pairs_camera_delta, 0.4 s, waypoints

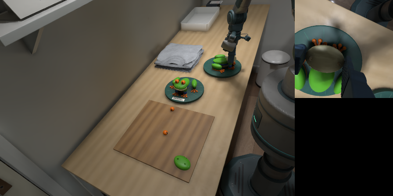R 496 -223 1115, 13 81 57, -44 57 -70, 72. Base. Camera 748, -18 -73 -66

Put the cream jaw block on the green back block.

position x=+0 y=+3 z=+2 rotation rx=+0.0 ry=+0.0 rz=+0.1 grip=-4 | base forward=+0 left=+0 turn_left=+0.0
